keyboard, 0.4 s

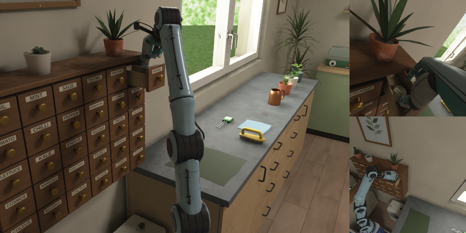R -118 307 1260, -27 96 10, -16 -15 98, 33, tips 18 21 148, 17 90 149, 7 53 76, -12 50 68, -27 50 61. Camera 886, 1 39 92, 100 -3 0

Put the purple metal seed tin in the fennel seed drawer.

> d30 r57 s16 i7 e10 j18 x1 thumb 0 1 0 middle 0 -1 7 ring 0 1 4 little 1 -1 4
